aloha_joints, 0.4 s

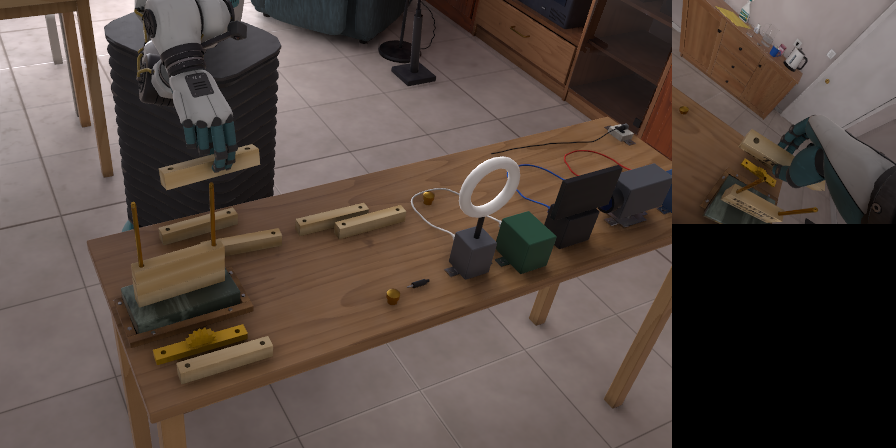R joints 77 43 72 22 -96 4, 582 -599 309, 14 -6 -99, 89 -44 15, 19, tips 13 31 125, 22 65 125, 3 66 124, -10 40 66, -21 39 60. Torso joints 209. Base. Camera 1217 -1316 968, -38 67 -63, 83 55 8
[1.340, 0.758, 1.252, 0.377, -1.678, 0.062, 0.20, 0.013, 0.031, 0.125, 0.022, 0.065, 0.125, 0.003, 0.066, 0.124, -0.010, 0.040, 0.066, -0.021, 0.039, 0.060, 0.209, 0.000, 0.000, 0.000]

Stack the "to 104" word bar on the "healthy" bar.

[1.548, 0.780, 0.914, 0.300, -1.728, -0.132, 0.05, 0.013, 0.046, 0.121, 0.021, 0.059, 0.123, 0.004, 0.059, 0.121, -0.011, 0.040, 0.066, -0.021, 0.039, 0.060, 0.209, 0.000, 0.000, 0.000]
